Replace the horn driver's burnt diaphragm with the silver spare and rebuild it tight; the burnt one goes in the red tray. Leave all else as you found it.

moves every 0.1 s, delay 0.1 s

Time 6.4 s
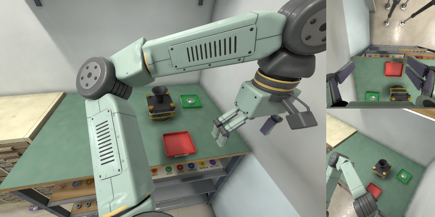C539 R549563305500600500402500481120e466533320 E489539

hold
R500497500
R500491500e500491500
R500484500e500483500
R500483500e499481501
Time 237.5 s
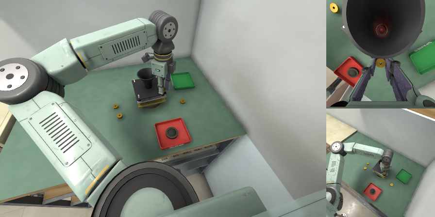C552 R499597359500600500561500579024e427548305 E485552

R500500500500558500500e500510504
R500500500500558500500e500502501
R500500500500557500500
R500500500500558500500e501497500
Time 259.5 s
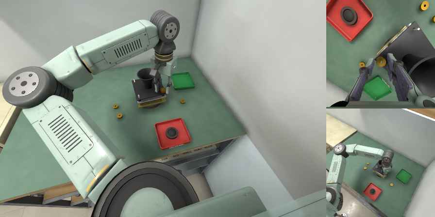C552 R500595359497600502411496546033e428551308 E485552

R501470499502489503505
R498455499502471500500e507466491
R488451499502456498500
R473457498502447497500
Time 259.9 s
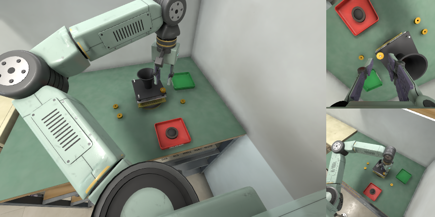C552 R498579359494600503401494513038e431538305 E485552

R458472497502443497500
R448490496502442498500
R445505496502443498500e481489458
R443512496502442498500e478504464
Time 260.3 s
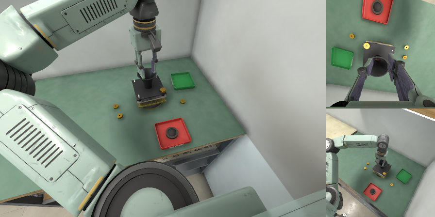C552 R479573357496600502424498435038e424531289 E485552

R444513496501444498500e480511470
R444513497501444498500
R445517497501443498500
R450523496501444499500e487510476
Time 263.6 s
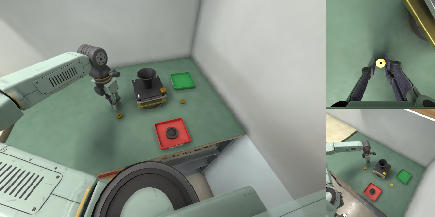C552 R440615355500600500590500457024e410546270 E485552

R506464505500465500500e505488504
R511462509500454500500e504496510
R513463512500450500500e506495515
R516465515500448500500e509492519
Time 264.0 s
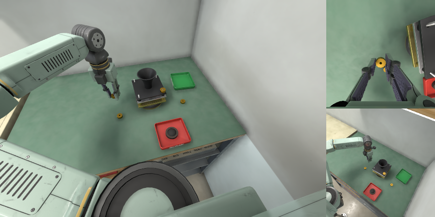C552 R444602358500600500600500506024e412543272 E485552

R518466516500447500500e511489521
R519467517500447500500e512490523
R519467518500448500500e514487522
R519468518500447500500e517484521
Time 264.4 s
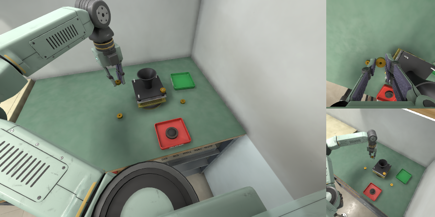C552 R452586365500600500561500579024e418537283 E485552

R519468518500447500500e517487522
R520468518500447500500e518488522
R521471519500447500500e519491525
R520483518500449500500e518491520
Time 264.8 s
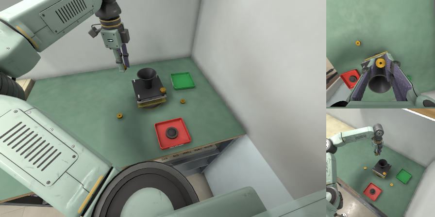C552 R460573373500600500490500600024e426532292 E485552

R517498516500455500500e514492514
R510509509501472500500
R504514503501489500500
R500513500
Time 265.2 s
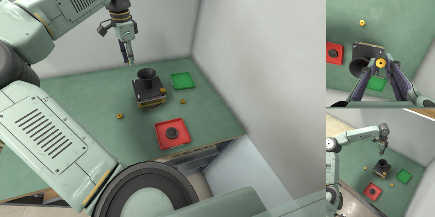C552 R465575377500600500450500586024e429530296 E485552

R499509500
hold
R500501500
R500500500
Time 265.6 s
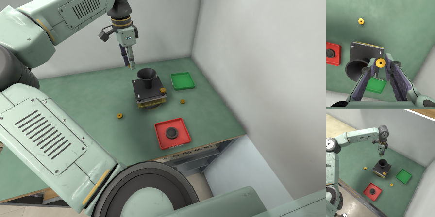C552 R465577377500600500450500586024e428531296 E485552

hold
R500502500
R498514500500498500500
R497527501500496500500
R498532500500495500500
R501528499500496500500
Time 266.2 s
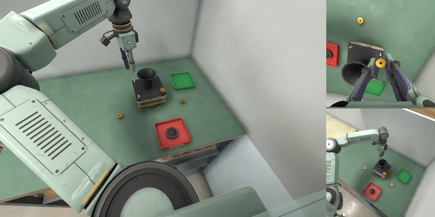C552 R464585377500600500447500585024e426535296 E485552

R502521499500497500500
R502515500
R501510500
R500509500
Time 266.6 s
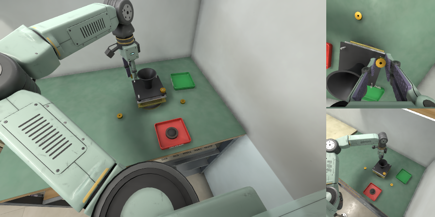C552 R465593377500600500444500583024e425537296 E485552

R500509500
R500509500
hold
hold
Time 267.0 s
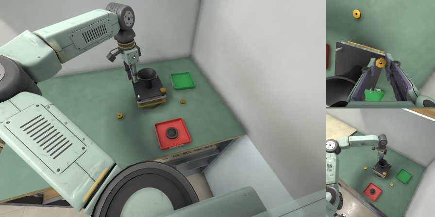C552 R465596377500600500444500583024e425538296 E485552

R500501500
hold
R500501500500513500500
R500501500500534500500
R500501500500551500500
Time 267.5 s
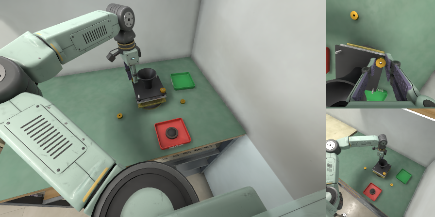C552 R465596377500600500463500593024e424540296 E485552

R500501500500557500500e495518504
R500501500500559500500
R500501500500557500500
R500501500500557500500
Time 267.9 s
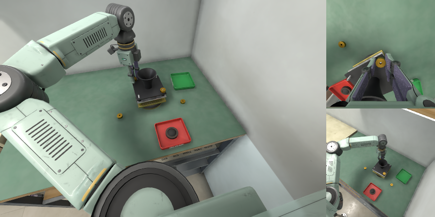C552 R465596377500600500541500591024e422546298 E485552

R500501500500558500500
R500501500500558500500
R500501500500559500500
R500501500500558500500
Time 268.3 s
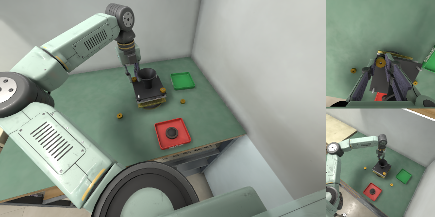C552 R465596377500600500595500531024e422550299 E485552

R500501500500558500500
R500501500500557500500e501499501
R500501500500557500500
R500501500500557500500
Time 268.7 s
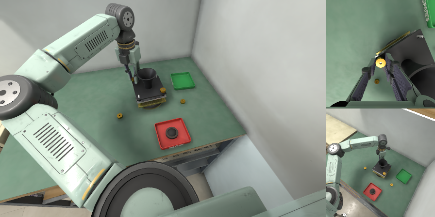C552 R465596377500600500587500451024e422551299 E485552

R500501500500558500500
R500501500501558500500e500495498
R500501500501557500500
R500501500500558500500
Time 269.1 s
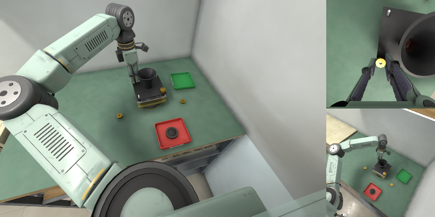C552 R465596377500600500524500403024e422552299 E485552

R500501500500558501500e500505502
R500501500501559500500e500494498
R500501500500558500500
R500501500500557500500
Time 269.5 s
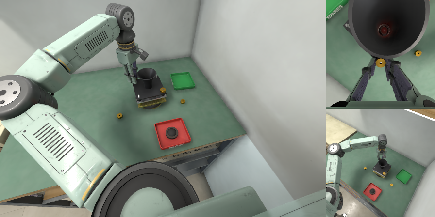C552 R465596377500600500445500417024e422551300 E485552

R500501500500558500500e499506501
R500501500500558500500e500495498
R500501500500557500500
R500501500501545500500
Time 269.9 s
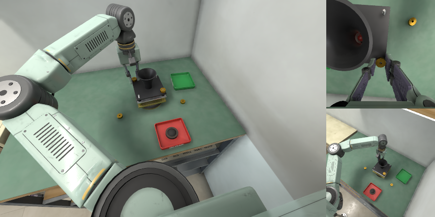C552 R465597377500600500401500483024e422552300 E485552

R500501500500525500500
hold
hold
hold
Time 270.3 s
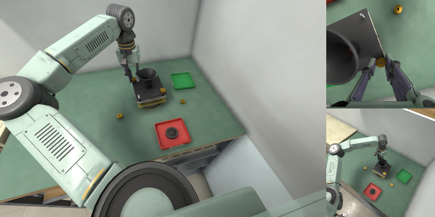C552 R465597377500600500400500505024e422553300 E485552

R500501500500497500510
R500501500500492500507
R500500500500474499500
R500499500499455499500e501490497
R499499500498445498500
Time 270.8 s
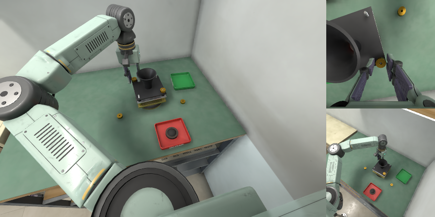C552 R465597377501600500402501480031e422551299 E485552

R499500500498444498500
R499500501497443499500
R500500500497443499500
R501500500497443500500
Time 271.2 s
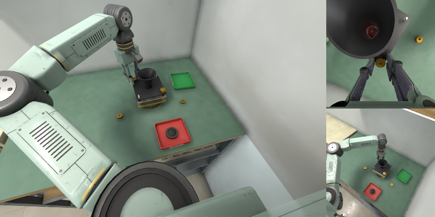C552 R465597377504600498447500415031e422547298 E485552

R500500500497444501500
R500500500498443501500
R500500500498443501500
R499499500498444501500e501496498
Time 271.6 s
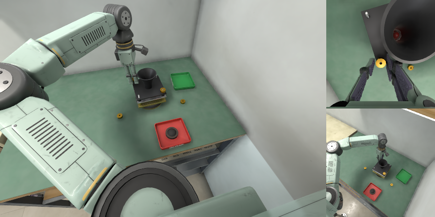C552 R465597377505600498515497401031e423543297 E485552

R500500500497443501500
R500500500497443501500e500500500
R500500500497443502500e500500501
R500500500498444501500e500499500
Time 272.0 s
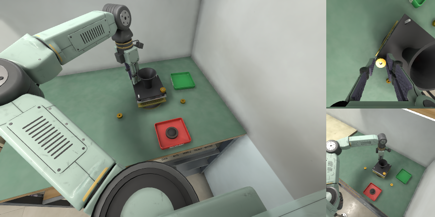C552 R465596377505600498587495451031e424541297 E485552

R500501500498443501500e499503500
R500500500497444501500
R500500500497443501500e500500501
R500499500497444502500e500501501
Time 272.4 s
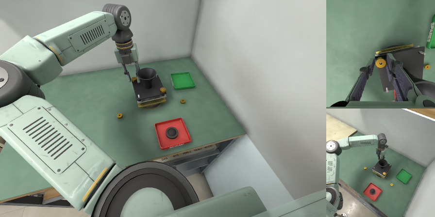C552 R465596377505600498598496520031e424541297 E485552

R500500500498443502500e500500500
R500500500498443502500e500502501
R500500500499443502500
R501500500499443502500e499501499
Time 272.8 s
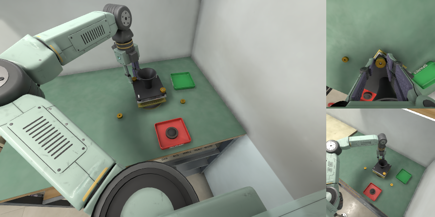C552 R465596377504600498545500589031e424541297 E485552

R500500499499443503500e500499500
R501500500500444502500
R500500500500446503484e503491498
R500500499500463502500
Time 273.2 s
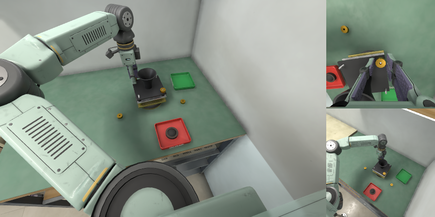C552 R465597377501600500466500594031e425539296 E485552

R500501499500486500500
R500500500500517500500
R500500500500542500500
R500500500500556500500
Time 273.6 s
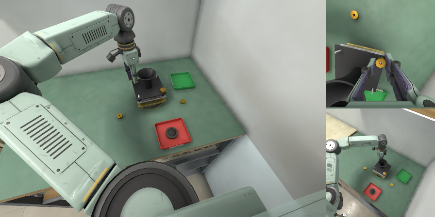C552 R465597377500600500462500592024e424540297 E485552

R500500500500558500500
R500500500500557500500e496517504
R500500500500557500500
R500500500500558500500
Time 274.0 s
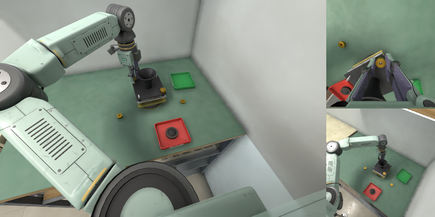C552 R465597377500600500532500595024e423545298 E485552

R500500500500558500500
R500500500500558500500
R500500500500557500500
R500500500500558500500
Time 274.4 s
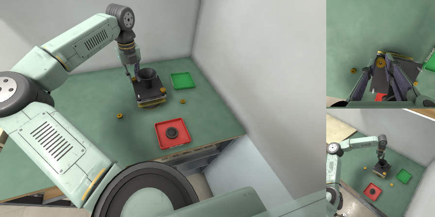C552 R465597377500600500595500531024e422551299 E485552

R500500500500558500500
R500500500500558500500e500497499
R500500500500558500500
R500500500500557500500
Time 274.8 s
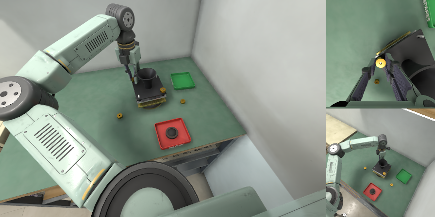C552 R465597377500600500587500451024e422552299 E485552

R500500500500558500500e499505500
R500500500500558500500e501494499
R500500500500558500500
R500500500500558500500
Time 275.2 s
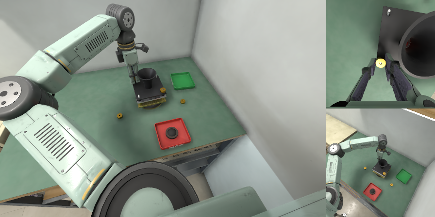C552 R465597377500600500523500403024e422552299 E485552

R500500500500557500500e500504501
R500500500500557500500e500494497
R500500500500557500500
R500500500500558500500
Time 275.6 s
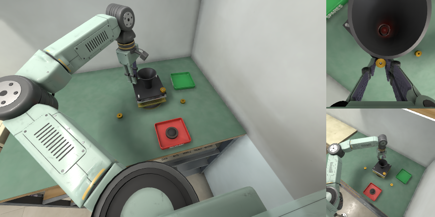C552 R465597377500600500444500417024e422551299 E485552

R500500500500557500500e499504500
R500500500500558500500e500494497
R500500500500554500500
R500500500500534500500
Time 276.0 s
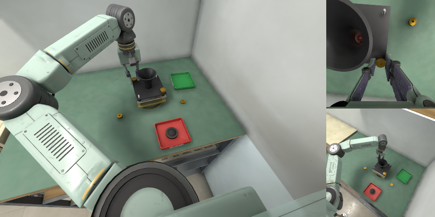C552 R465597377500600500401500485024e422551300 E485552

R500500500500513500500
hold
hold
R500500500500498500510
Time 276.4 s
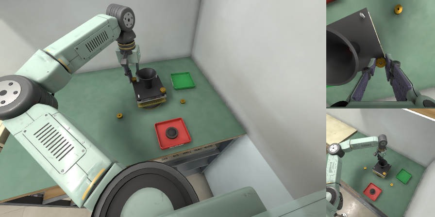C552 R465597377500600500400500505024e422552300 E485552

R500500500500492500507
R500500500500474499500
R500500500499455498500
R499500500498445498500
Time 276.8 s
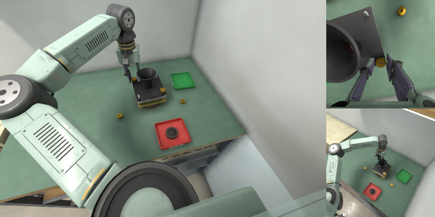C552 R465597377501600500402501480031e422551299 E485552

R499500500498444499500
R499499500497443499500
R500500500497443499500e502487496
R500500500498444500500
